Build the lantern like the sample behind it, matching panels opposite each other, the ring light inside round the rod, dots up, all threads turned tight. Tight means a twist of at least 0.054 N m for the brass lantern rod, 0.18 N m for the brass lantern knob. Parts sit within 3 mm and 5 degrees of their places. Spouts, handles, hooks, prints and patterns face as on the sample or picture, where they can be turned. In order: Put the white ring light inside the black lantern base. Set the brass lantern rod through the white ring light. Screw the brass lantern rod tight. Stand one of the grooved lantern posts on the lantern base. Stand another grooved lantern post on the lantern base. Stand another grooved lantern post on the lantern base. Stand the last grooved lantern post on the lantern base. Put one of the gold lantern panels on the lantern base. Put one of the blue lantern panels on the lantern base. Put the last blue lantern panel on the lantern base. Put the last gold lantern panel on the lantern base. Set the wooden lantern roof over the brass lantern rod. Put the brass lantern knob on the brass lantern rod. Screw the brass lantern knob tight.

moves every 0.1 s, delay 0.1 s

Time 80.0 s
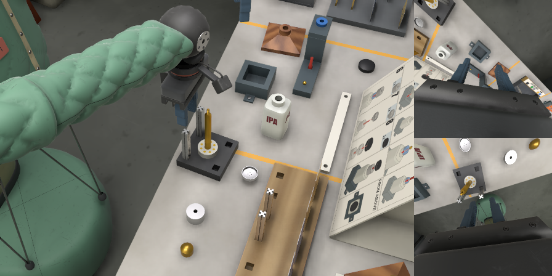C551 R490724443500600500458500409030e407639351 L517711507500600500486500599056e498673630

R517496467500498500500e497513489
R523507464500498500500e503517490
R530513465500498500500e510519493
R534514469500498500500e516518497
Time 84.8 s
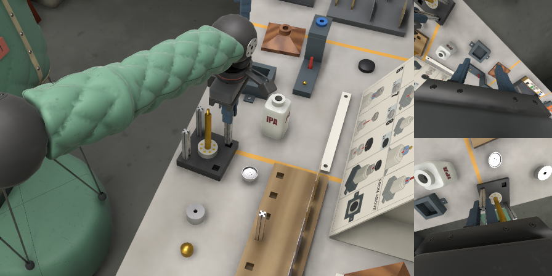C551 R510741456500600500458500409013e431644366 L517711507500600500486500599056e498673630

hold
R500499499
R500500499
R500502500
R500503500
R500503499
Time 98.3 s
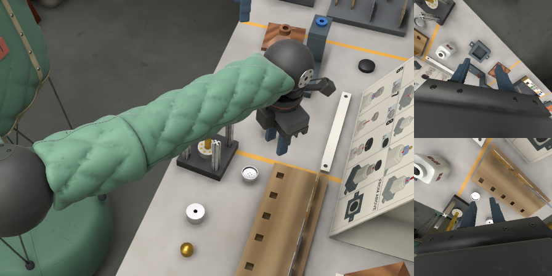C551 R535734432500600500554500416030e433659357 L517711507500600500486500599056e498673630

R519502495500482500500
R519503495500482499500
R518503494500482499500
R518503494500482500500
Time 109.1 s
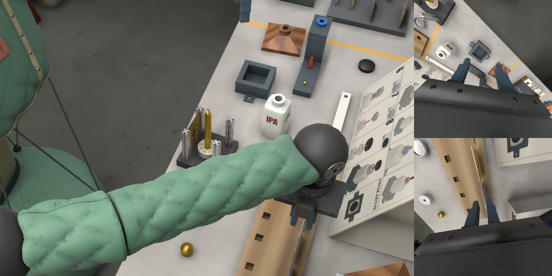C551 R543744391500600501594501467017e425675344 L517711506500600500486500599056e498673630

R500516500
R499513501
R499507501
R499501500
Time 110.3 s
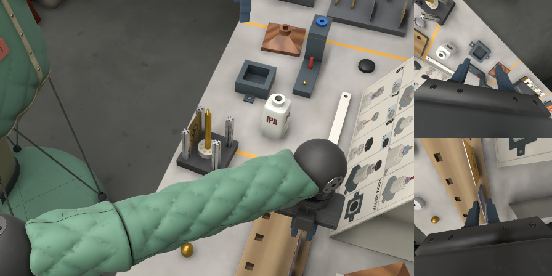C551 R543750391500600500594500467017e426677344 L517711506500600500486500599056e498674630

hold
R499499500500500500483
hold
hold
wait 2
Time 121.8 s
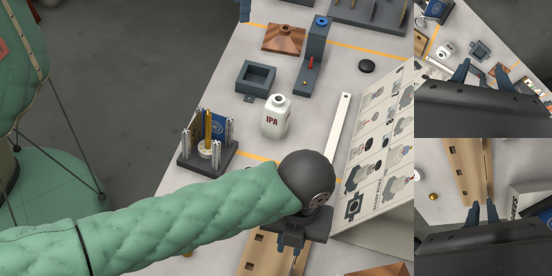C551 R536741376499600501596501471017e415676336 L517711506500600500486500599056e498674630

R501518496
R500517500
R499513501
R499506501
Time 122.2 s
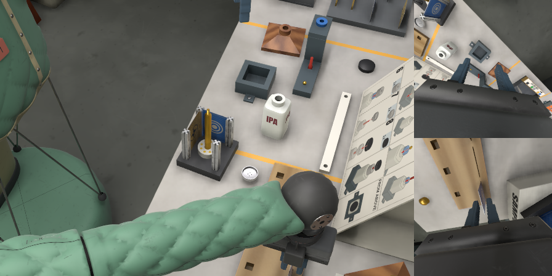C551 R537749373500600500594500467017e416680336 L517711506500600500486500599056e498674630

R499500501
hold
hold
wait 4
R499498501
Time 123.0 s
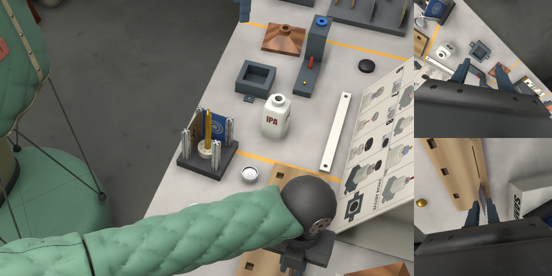C551 R537750373500600500594500467017e416680336 L517711506500600500486500599056e498674630

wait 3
R500499501500500500483
hold
hold
R499498500
hold
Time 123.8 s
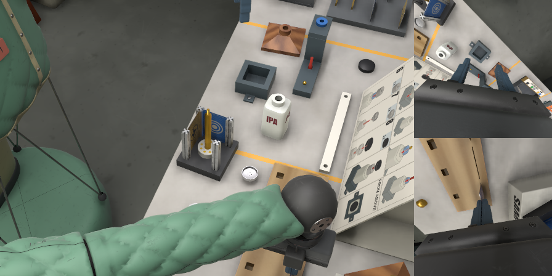C551 R537750373500600500594500467000e416680336 L517711506500600500486500599056e498674630

hold
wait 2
R499492500
R499485501
R498476503500499500500
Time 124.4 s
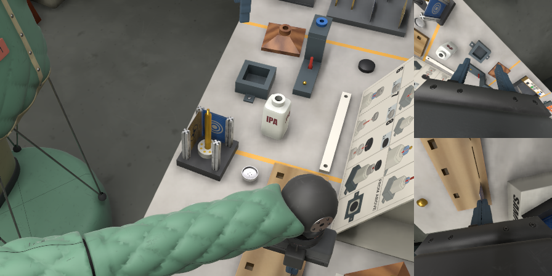C551 R537747373500600500594500467000e416679336 L517711506500600500486500599056e498674630

R496471506500497500500e505489506
R490470514499492500500
R484472523499486500500
R481476529499483501500
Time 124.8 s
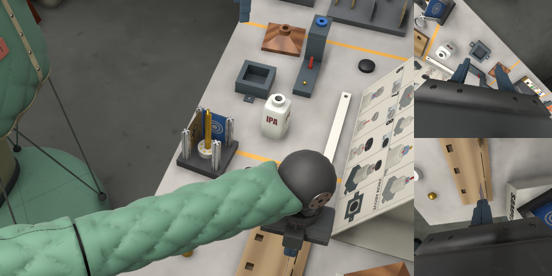C551 R533735379500600499598499479000e413673336 L517711506500600500486500599056e498673630

R481480530499482501500
R481484529499483500500
R480486530499482500500
R481487530499482500500e503494504
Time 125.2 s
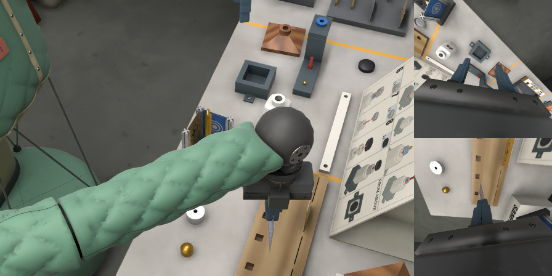C551 R525728392500600497600500506000e411670336 L517711506500600500486500599056e498673630

R481487530499482500500e504493505
R481488530499482500500
R481489530499482500500
R481489529499483500500
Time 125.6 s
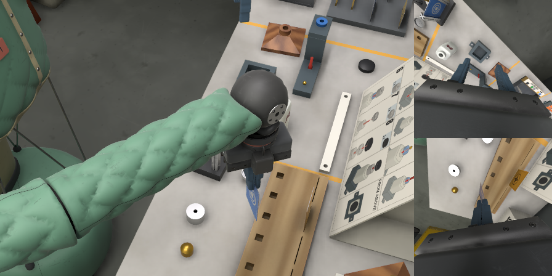C551 R518724404502600496595500530000e411667337 L517711506500600500486500599056e498673630

R481489529499483500500
R481490530499482500500e507496506
R481491530499482500500e507495506
R481491530500482500500e508497506
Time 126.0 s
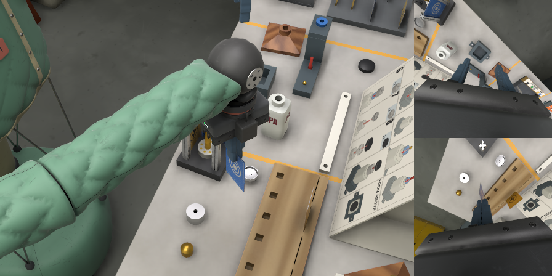C551 R509720419504600494582500557000e411664339 L517711506500600500486500599056e498674630

R481492530500483500500e508498505
R481493529499483499500
R481493529499482499500
R481495530500482499500
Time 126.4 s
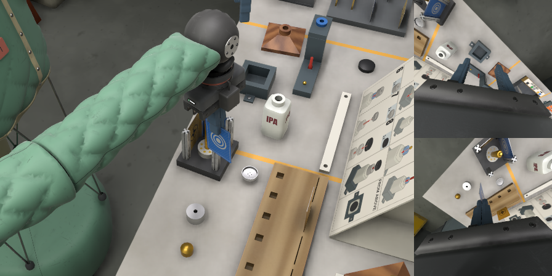C551 R502717430506600494566500575000e413662340 L517711506500600500486500599056e498673630

R481497530500483499500
R483502526500485500500e511500507
R486507522500487500500
R492509512500493500500
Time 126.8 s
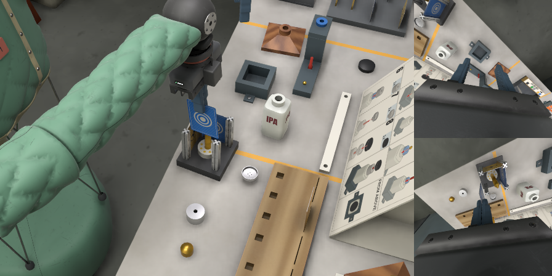C551 R495718442508600496546500589000e416661343 L517711506500600500486500599056e498673630

R496509504500497500500
R498505500
R499501499
hold
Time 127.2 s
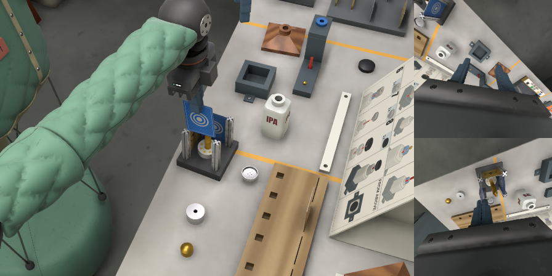C551 R494721444509600496541500591000e417663343 L517711506500600500486500599056e498673630

hold
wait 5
R498499499
hold
hold
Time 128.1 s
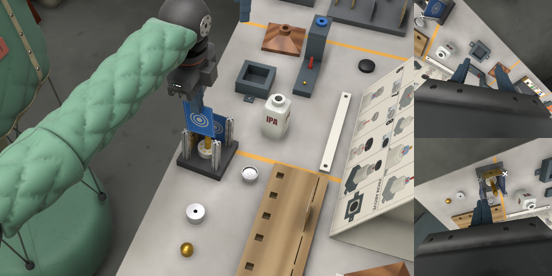C551 R494722444509600496542500591000e417663343 L517711506500600500486500599056e498673630

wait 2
R499501500
R499502499
R499503499
R498503500
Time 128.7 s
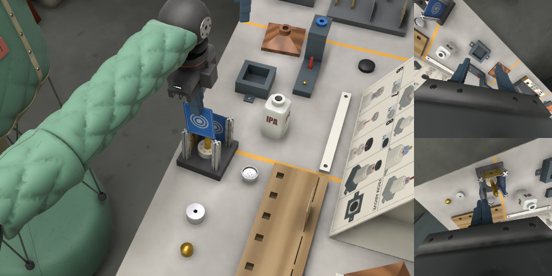C551 R494723444509600496542500591000e417664343 L517711506500600500486500599056e498673630

R497502501
R496501501
R497501500
R498502500
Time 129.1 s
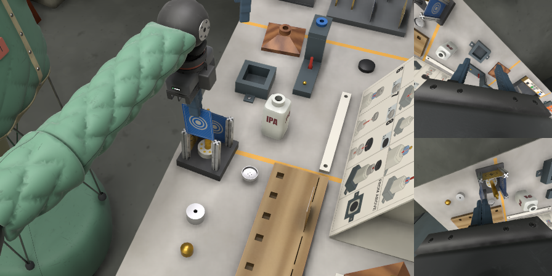C551 R493724445509600496541500591000e417664343 L517711506500600500486500599056e498673630

R499502500
R499501499
R499500499
hold
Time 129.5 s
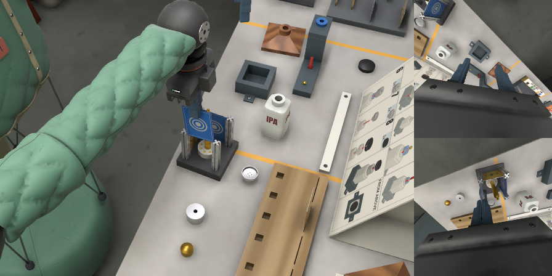C551 R493725444509600496542500591000e418665342 L517711506500600500486500599056e498673630

hold
R500500499501500502500
R502502498502500504500
R503505498503500505500
R503508498503500505500
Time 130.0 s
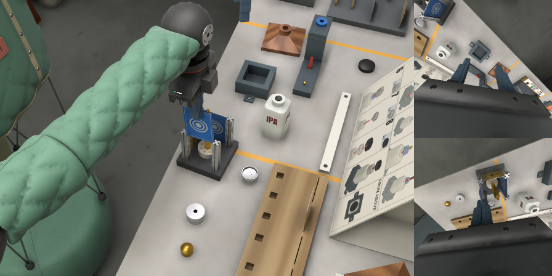C551 R494726444505600498542500591000e418666342 L517711506500600500486500599056e498673630

R501518499502500504500e509511502
R500528500
R499532500
R499532500
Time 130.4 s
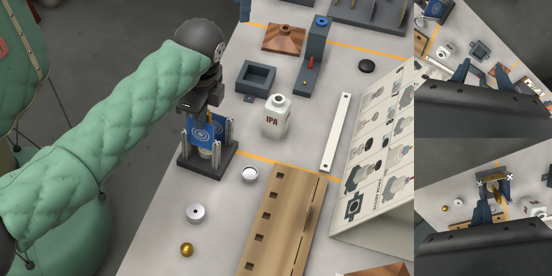C551 R495736444500600500542500591000e421672342 L517711506500600500486500599056e498673630

R498524499
R498514500e505506502
R499505500e504503502
hold
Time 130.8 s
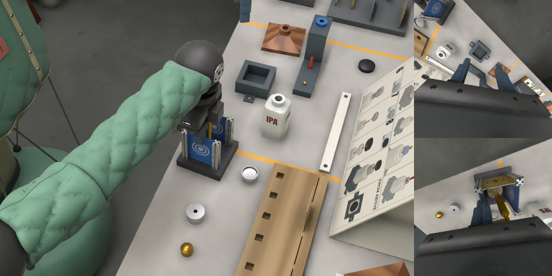C551 R495745444500600501542500591000e422675341 L517711506500600500486500599056e498673630

hold
hold
R499499500500500500517
hold
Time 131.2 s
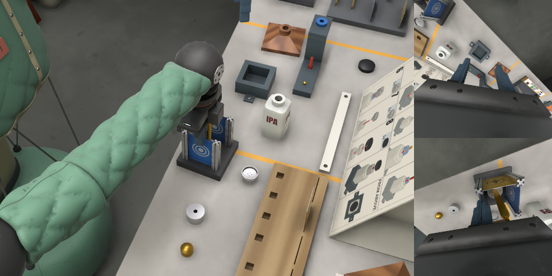C551 R495746444500600500542500591000e422675342 L517711506500600500486500599056e498673630

hold
hold
hold
hold
R499493499
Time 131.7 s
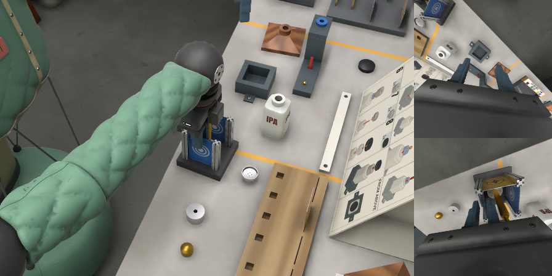C551 R495746444500600500541500591017e422675342 L517711506500600500486500599056e498673630

R499485499500501500500
R502477497500503500500
R506472493500506500500
R511476487500511500500
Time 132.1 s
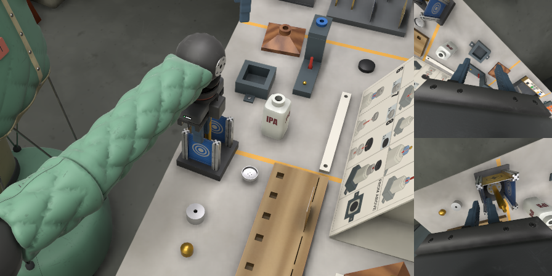C551 R497737442500600500546500589017e421672342 L517711506500600500486500599056e498673630

R516485482500516499500e498495501
R519493480500518499500e499496501
R520497479500519500500
R519500479500518500500
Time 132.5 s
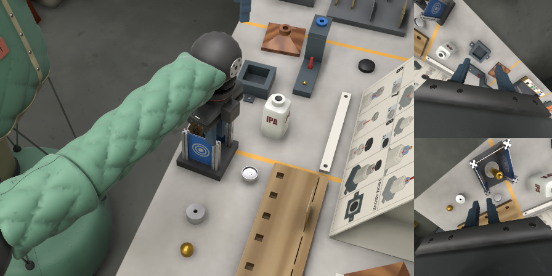C551 R504733435500600500565500576017e419670341 L517711506500600500486500599056e498674630

R518501480500518500500
R519502480500519500500
R519502481500518499500
R520502482499518499500e507502504
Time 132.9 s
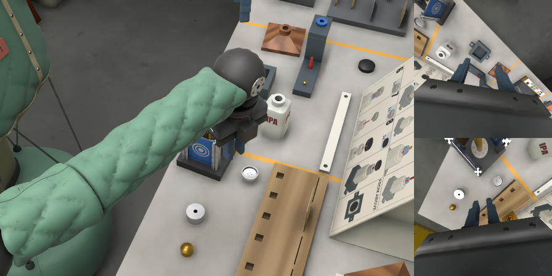C551 R514735425500600501585500552017e419671341 L517711506500600500486500599056e498673630

R521502482499518500500e509500506
R521502484500518500500
R522502485500518499500
R523503486500519499500
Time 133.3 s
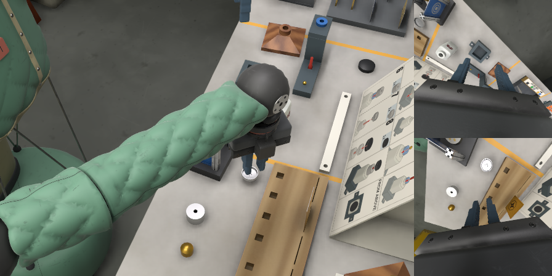C551 R524736418500600500596500526017e422671343 L517711506500600500486500599056e498673630

R523503487500518500500
R525503489500518500500
R525502491500518499500e519502514
R526503492499518499500
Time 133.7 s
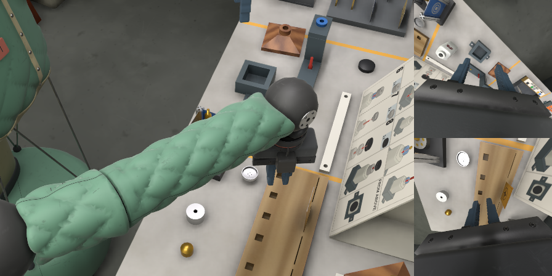C551 R535738413500600501600500499017e427671346 L517711506500600500486500599056e498674630

R527503492499519499500
R527507494500518500500
R525509494500516499500
R517513496500511499500
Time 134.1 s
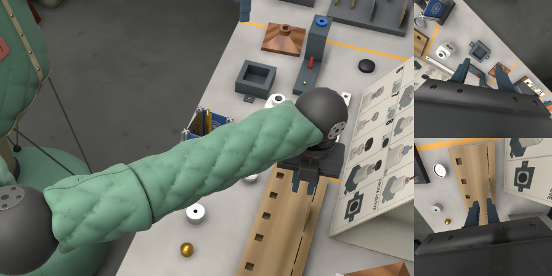C551 R546741410499600500597501475017e433672351 L517711506500600500486500599056e498674630

R507516497500506499500
R501516499e510510505
R499513499
R499506500
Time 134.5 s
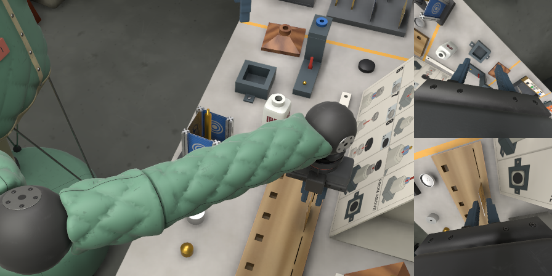C551 R549749409500600500594500467017e436675353 L517711506500600500486500599056e498673630

R499502499500500500500
R499499500
hold
hold
hold
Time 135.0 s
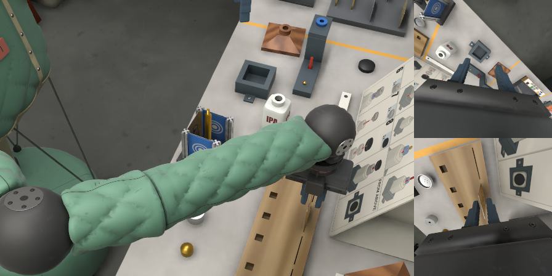C551 R549750409500600500594500467017e437676353 L517711506500600500486500599056e498673630

R498498499500500500483
hold
hold
hold
hold
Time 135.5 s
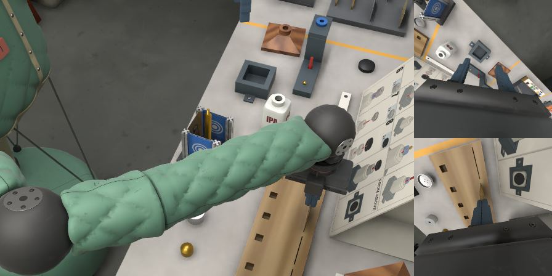C551 R549750409500600500594500467000e436676353 L517711506500600500486500599056e498673630

hold
R499493500
R498485500
R496474502
R493467505
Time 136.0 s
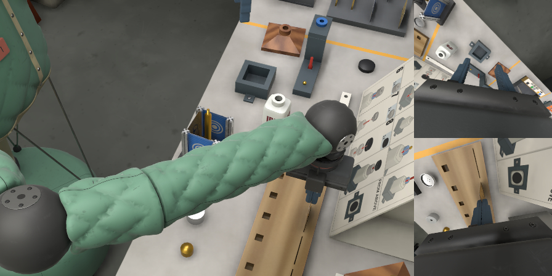C551 R549744409500600500594500467000e435673353 L517711506500600500486500599056e498673630

R484464514499501500500
R475467523498502501500e497483505
R469471528498502501500e496481505
R466477530498502501500e497484505
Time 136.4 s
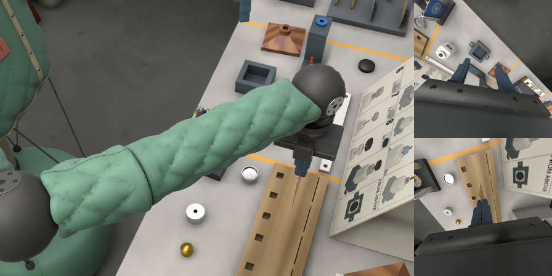C551 R541731417500600498594500465000e433667353 L517711506500600500486500599056e498673630

R465481531498502501500e498487505
R464483532499502501500e499487506
R464484533499502501500
R463485533498502501500
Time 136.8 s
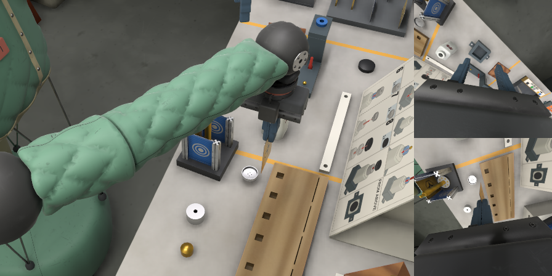C551 R526723431499600495593499462000e429658354 L517711507500600500486500599056e498673630

R463486532498502501500
R466489531498502502500e503488510
R471493526499502501500e504490510
R479499518499502501500
